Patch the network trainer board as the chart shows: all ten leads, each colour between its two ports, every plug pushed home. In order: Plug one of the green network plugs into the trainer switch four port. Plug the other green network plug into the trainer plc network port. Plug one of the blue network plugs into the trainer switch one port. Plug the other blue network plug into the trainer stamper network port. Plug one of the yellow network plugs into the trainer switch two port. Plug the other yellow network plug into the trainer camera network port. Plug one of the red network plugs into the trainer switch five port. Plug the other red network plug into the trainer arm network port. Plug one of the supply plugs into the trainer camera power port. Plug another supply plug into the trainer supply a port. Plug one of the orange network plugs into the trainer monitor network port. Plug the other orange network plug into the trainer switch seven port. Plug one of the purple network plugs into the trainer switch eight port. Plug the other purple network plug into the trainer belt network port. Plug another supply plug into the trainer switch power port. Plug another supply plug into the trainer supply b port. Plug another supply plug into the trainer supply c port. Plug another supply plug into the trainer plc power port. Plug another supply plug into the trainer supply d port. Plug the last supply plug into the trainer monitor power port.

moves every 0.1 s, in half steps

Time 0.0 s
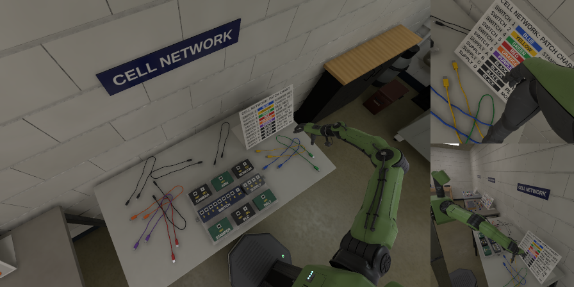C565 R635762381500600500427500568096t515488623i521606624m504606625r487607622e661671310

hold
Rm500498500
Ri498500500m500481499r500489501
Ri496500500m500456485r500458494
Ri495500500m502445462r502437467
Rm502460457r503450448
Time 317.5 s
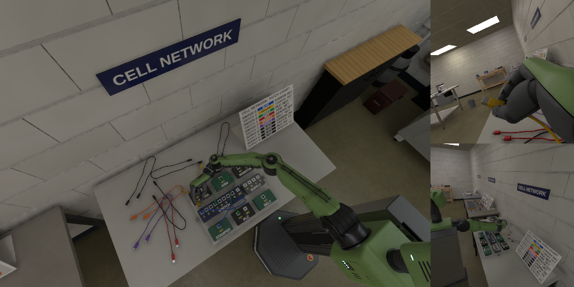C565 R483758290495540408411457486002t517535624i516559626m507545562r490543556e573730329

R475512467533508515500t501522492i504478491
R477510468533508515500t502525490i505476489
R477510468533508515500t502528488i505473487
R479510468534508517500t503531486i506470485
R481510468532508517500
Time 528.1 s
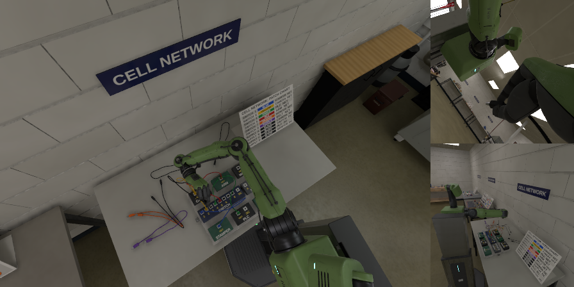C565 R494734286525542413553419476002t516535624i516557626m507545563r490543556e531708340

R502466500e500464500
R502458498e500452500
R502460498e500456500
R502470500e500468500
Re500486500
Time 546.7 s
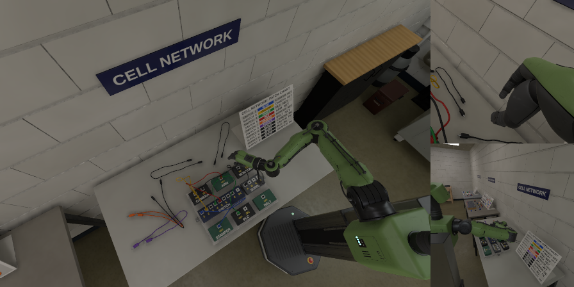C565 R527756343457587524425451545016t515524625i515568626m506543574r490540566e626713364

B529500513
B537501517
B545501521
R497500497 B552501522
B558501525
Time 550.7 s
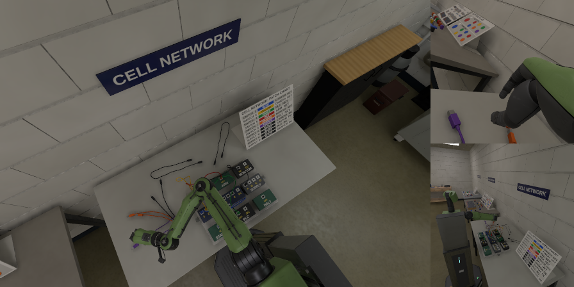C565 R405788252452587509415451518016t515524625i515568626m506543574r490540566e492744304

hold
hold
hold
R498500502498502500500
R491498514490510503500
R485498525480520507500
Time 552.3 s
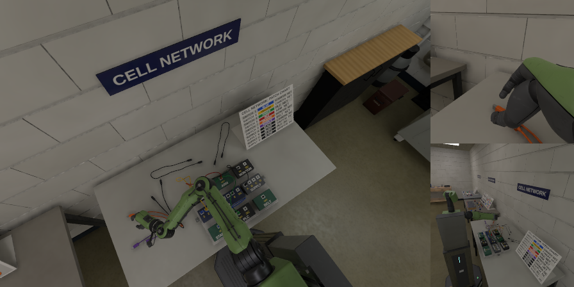C565 R398794271438577488445467577016t515524625i515568626m506543574r490540566e493741305

R500524532472520509500
R500524532472520509500
R500524532472520509500
R502524532472520509500
R502524532474520509500
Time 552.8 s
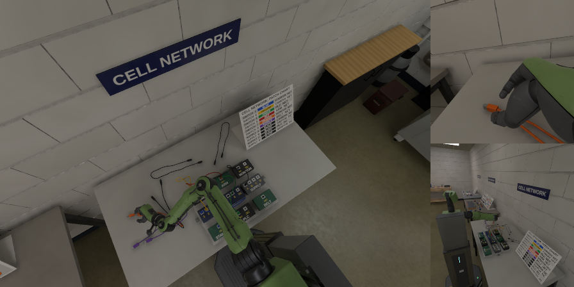C565 R397801280428567481463487592016t515524625i515568626m506543574r490540566e494742305

R503522528476518509500
R503514516486512505500
R502506506496504502500
hold
hold
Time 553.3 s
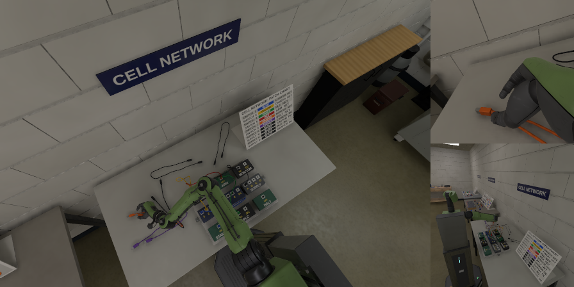C565 R397804284424562480471496596016t515524625i515568626m506543574r490540566e496744306

R486504503500502500500
R472510509
R466516506498502498500
R466518498498500498500
R470518490498498498500
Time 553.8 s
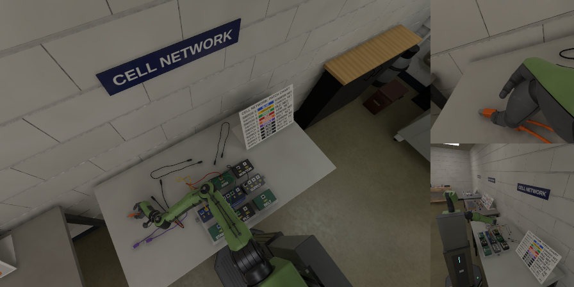C565 R391807284425563480472498596016t515524625i515568626m506543574r490540566e497758301

R477518489498498498500
R484518493498500496500
R490516495
R494512496500498498500
R496510498
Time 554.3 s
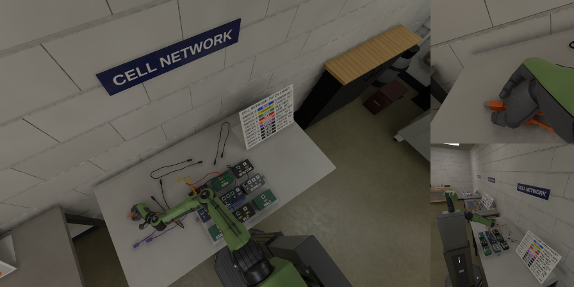C565 R387812282427565478471500596016t515524625i515568626m506543574r490540566e496767294

R498506500500500498500
hold
hold
R500502502500500500500t499506500i500495500
R500502500t499507500i500494500
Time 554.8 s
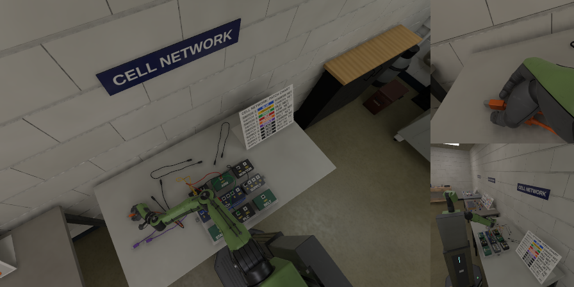C565 R386813282428565478471500596015t516525625i515568626m506543574r490540566e496767294

Ri500493500
Rt499506499i500493499
Rt499506500i501493500
Ri501494500
Rt499505500
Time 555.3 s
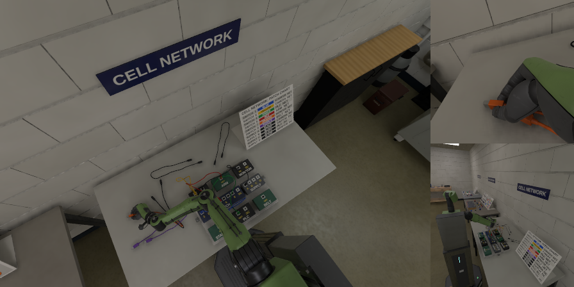C565 R386813282428565478471500596002t516534625i516558626m506543574r490540566e496768294

R500502502t499508497i501491497
Rt500514495i502485494m500500497r500500497
Rt500520493i503479492
Rm500500497r500500497
Rm500500497r500500497
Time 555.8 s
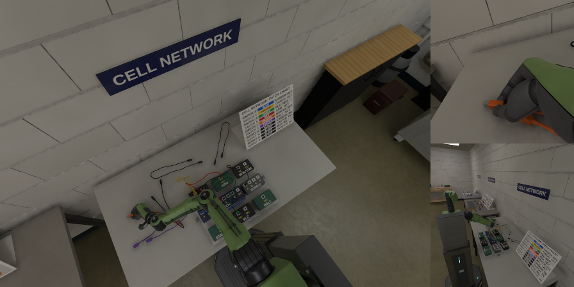C565 R386813282428565478471500596000t516535625i516556626m506543570r490540563e496767294

Rm500500497r500500497
Rm500500497r500500497
hold
R500500500t501523491i504478490m500500497r500501497
R500490500502500502500t501525490i504476489m500500497
R500478500t501522492i504478491m500500497
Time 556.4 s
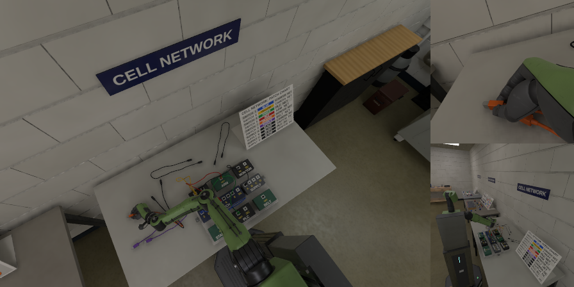C565 R386812282428565478471500596000t516535625i517556626m506544565r490541557e496767294

R500464500504502504500t501515495i501485494m500501498r500501499
R502452500504504506500t502513496i502487495m500501498
R500442498504506508500r500501499
R498434500503508510500m500501499r499501499
R498424504505512512500
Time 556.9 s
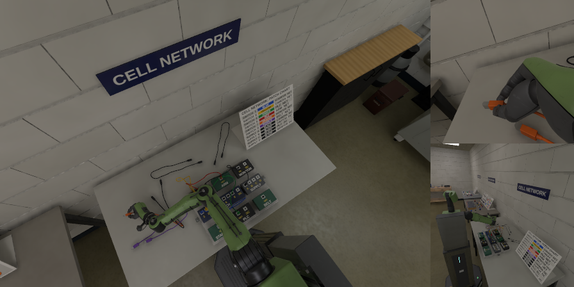C565 R386799283422561484475495597001t516535625i517557626m507545563r490542556e494759298

R498414506505514514500
R500406504505516516500t502514496r500501500
R500398502505518518500t502516495i502483494
R500396500505516518500t502514496i501486495
R502396500505516518500t502516495i502483494
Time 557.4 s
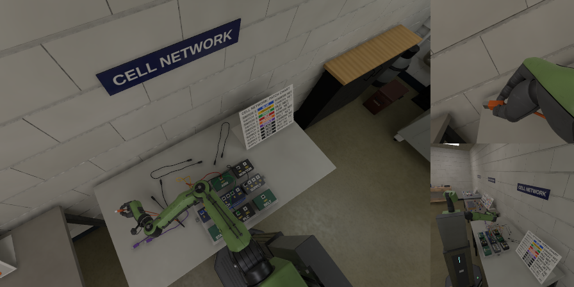C565 R386772284413549498491487599001t516535625i516556626m507545562r489543556e489746301

R504396502505514520500t502514496i502486495
R504394504505514520500
R506394502505512518500t502513496i502487496
R506396502505510518500t502514495i502486495
R506396502505508520500t502513496i502487495
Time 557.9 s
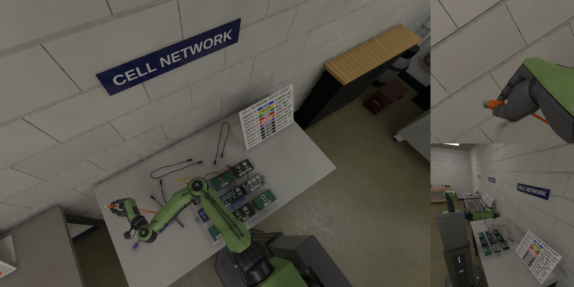C565 R386743285406533511506483598001t516535625i516557626m507545562r489543556e485735301

R508396504503508518500
R510396505503506518500
R510396505505506518500
R512398505505504516500
R512398507505502516500t502515495i503485495
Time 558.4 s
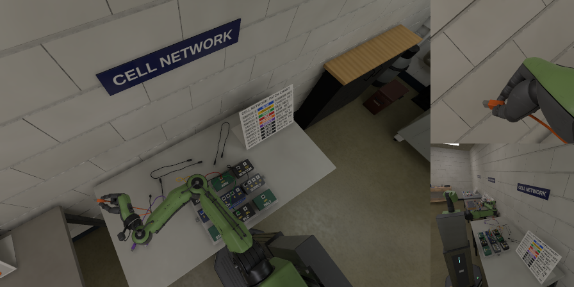C565 R389714286403516518514481597001t516535625i516556626m507545563r489543556e484724302

R512396507505500516500t502518494i503483494
R514396509505500514500t502520493i503480492
R517398511507500514500t502522492i503478491
R519400511507498514500t502524490i504476489
R519408511507498512500t503525490i505475489
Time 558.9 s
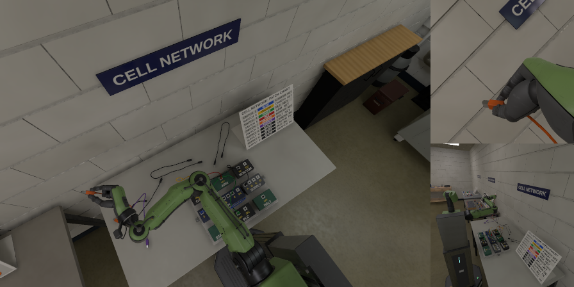C565 R393686289402502518517478596001t517535625i518556626m507545562r489543556e486716303

R519422511507498512500i503475488
R516438509505500510500
R512454507504500506500
R508472502502500504500t502522492i504479491
Rt501515495i502485494
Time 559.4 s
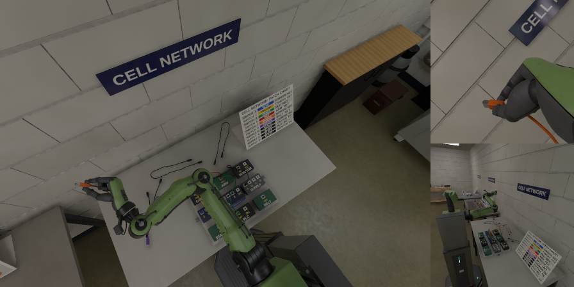C565 R397671291402495517518475595000t517535625i516556626m507545562r489543556e488711304

Rt501512496i502488496
hold
hold
R500496498i502486495
R500486498e500490500
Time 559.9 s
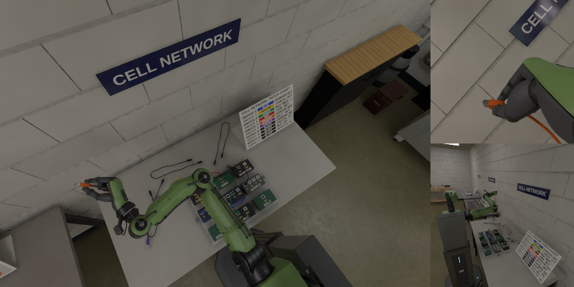C565 R397670291402494517518475595001t517535625i516557626m507545562r489543556e488710304

R500472500500500500500e500474500
R500458498e500462500
R502446498e502456500
R502442498e502454500
R500448500e500456500
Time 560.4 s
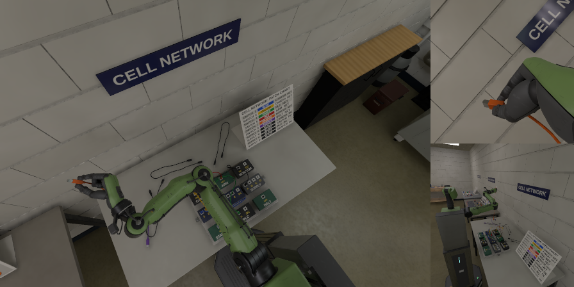C565 R397659292402494516517475595001t517535625i516556626m507545562r489543556e488700304

R498454498t500514496e500456500
R498456498t501515495i503485494e500454500
R498454498t500513496i502487495e500454500
R498458498e500454500
R500470496e500458500
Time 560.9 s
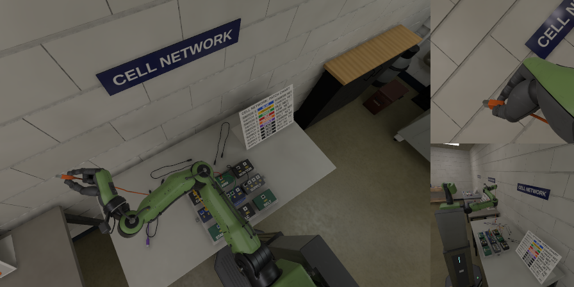C565 R397647292402494517518475595001t516535625i516556626m507545563r489543556e488688304

R500486496
hold
hold
R500498502
hold
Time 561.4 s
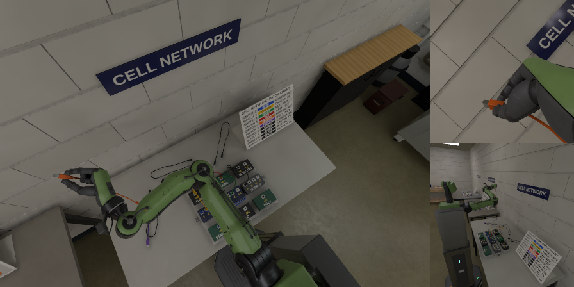C565 R396645291402494517518475595001t516535625i516557626m507545563r489543556e488685304

hold
hold
hold
hold
hold
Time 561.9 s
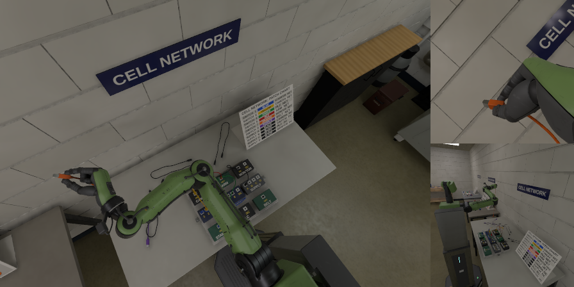C565 R396645291402494517518475595001t516535625i516556626m507545563r489543556e488685304

hold
hold
hold
hold
hold
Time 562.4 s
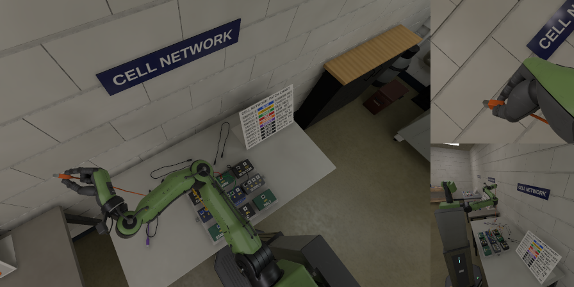C565 R396645291402494517518475595001t516535625i516557626m507545563r489543556e488685304

hold
hold
hold
hold
hold
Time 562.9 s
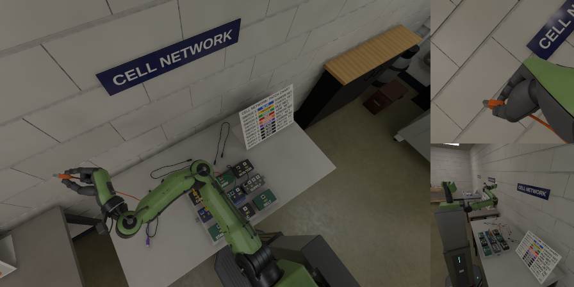C565 R397645291402494517518475595001t516535625i516557626m507545563r489543556e488685304

hold
hold
hold
hold
hold
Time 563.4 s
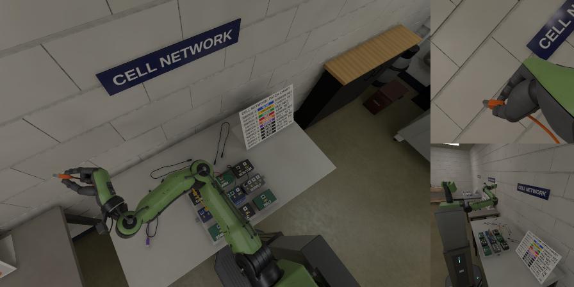C565 R397645291402494517518475595001t516535625i516556626m507545563r489543556e488685304

hold
hold
hold
hold
hold
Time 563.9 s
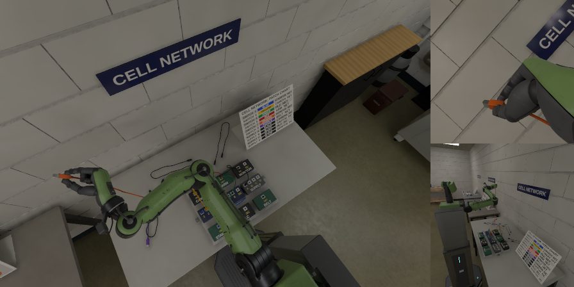C565 R397645291402494517518475595001t516535625i516556626m507545563r489543556e488685304

hold
hold
hold
hold
hold
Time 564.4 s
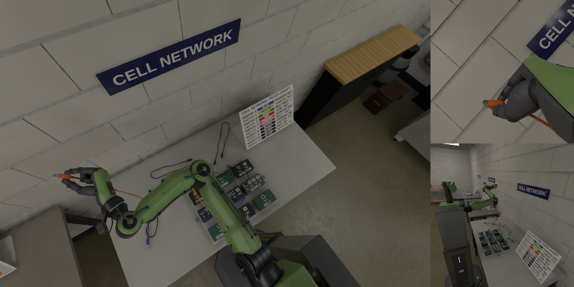C565 R397645291402494517518475595001t516535625i516556626m507545563r489543556e488685304

hold
hold
hold
hold
hold
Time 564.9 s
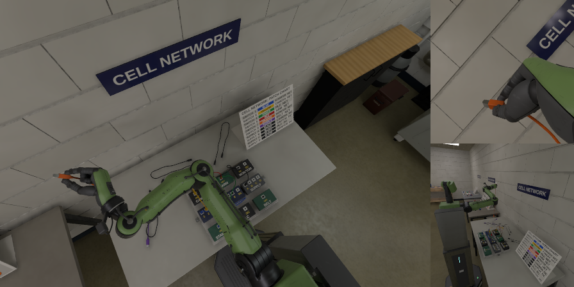C565 R397645291402494517518475595001t516535625i516556626m507545563r489543556e488685304

hold
hold
hold
hold
hold
